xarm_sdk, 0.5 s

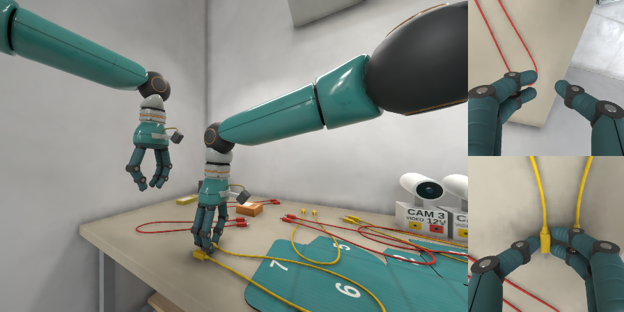R 541 104 867, 1 9 -100, -94 34 2, 12, tips 0 -16 145, 12 14 146, -12 12 146. L 556 265 994, 2 7 -100, -98 19 -1, 21, tips 0 19 145, 12 -18 146, -12 -19 146. Base. Head 7 0. Camera 194 11 1061, 99 12 0, 12 -99 0
right.set_servo_cartesian([541.0, 103.8, 867.3, 178.7, 4.9, -110.3])
right.set_gripper_position(80)
right.move_thumb(0.0, -15.5, 145.2)
right.move_index(11.5, 14.4, 146.3)
right.move_middle(-11.5, 12.4, 146.2)
left.set_servo_cartesian([556.4, 265.5, 993.8, -179.4, 4.3, -100.9])
left.set_gripper_position(139)
left.move_thumb(0.0, 19.3, 145.2)
left.move_index(11.5, -18.1, 146.3)
left.move_middle(-11.5, -18.7, 146.5)
base.move(0.0, 0.0, 0.0)
head.move(6.8, 0.1)

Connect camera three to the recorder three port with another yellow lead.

right.set_servo_cartesian([533.9, 86.7, 913.3, 178.6, 4.8, -110.2])
right.set_gripper_position(0)
right.move_thumb(0.0, 0.3, 138.9)
right.move_index(11.5, 1.7, 141.8)
right.move_middle(-11.5, -0.6, 141.9)
left.set_servo_cartesian([545.7, 234.6, 993.9, -179.4, 4.3, -102.8])
left.set_gripper_position(141)
left.move_thumb(0.0, 19.6, 145.1)
left.move_index(11.5, -17.9, 146.5)
left.move_middle(-11.5, -18.5, 146.4)
base.move(0.0, -0.1, 0.0)
